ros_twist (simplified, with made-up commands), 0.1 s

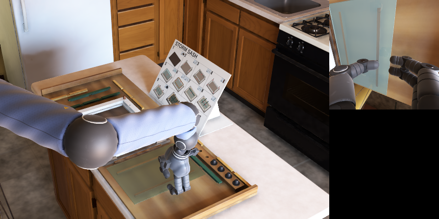R 651 -537 54, 1 33 -94, -4 -94 -33, 24, tips 0 -24 158, 15 23 160, -15 23 160. Base. Camera -60 -1521 1150, 48 69 -54, 82 -57 1

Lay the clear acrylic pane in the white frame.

twist: {linear: {x: 0.005, y: 0.002, z: -0.080}, angular: {x: 0.10, y: -0.07, z: 0.00}}
gripper: {position: 0.024}
thumb: {thumb_x: 0.000, thumb_y: 0.000, thumb_z: 0.000}
index: {index_x: 0.000, index_y: 0.000, index_z: 0.000}
middle: {middle_x: 0.000, middle_y: 0.000, middle_z: 0.000}
cmd_vel: {linear: {x: 0.000, y: 0.000}, angular: {z: 0.00}}
